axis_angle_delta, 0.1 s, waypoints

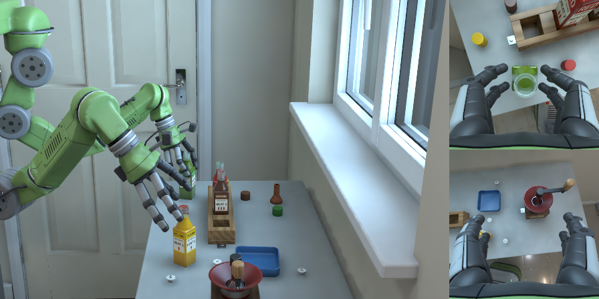R 639 -184 240, 60 12 -79, 20 -98 0, 126, tips 18 -74 147, 18 74 147, -18 74 147, -18 -74 147. L 471 378 89, 40 0 -91, 0 -100 0, 54, tips 18 34 147, 18 -35 147, -18 -35 147, -18 35 147. Base. Camera 1005 -1178 719, -24 92 -32, 97 26 1

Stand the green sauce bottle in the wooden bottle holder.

right position: 0.0 0.0 0.0; thumb: 0.0 0.0 0.0; index: 0.0 0.0 0.0; middle: 0.0 0.0 0.0; ring: 0.0 0.0 0.0
left position: 0.0 0.0 0.0; gripper: 5.4; thumb: 0.0 0.0 0.0; index: 0.0 0.0 0.0; middle: 0.0 0.0 0.0; ring: 0.0 0.0 0.0
